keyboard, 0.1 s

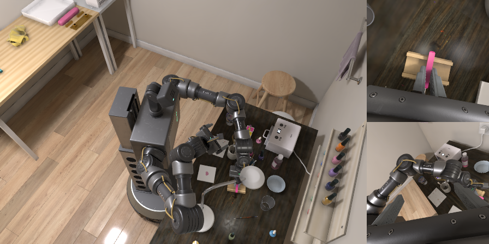R 141 1134 672, 52 60 61, 55 31 -77, 110. L 284 1558 599, -7 92 -39, -98 0 17, 11. Base. Camera 1583, -1 83 55, 100 2 0

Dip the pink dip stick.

L> a1 r13 w1 x11
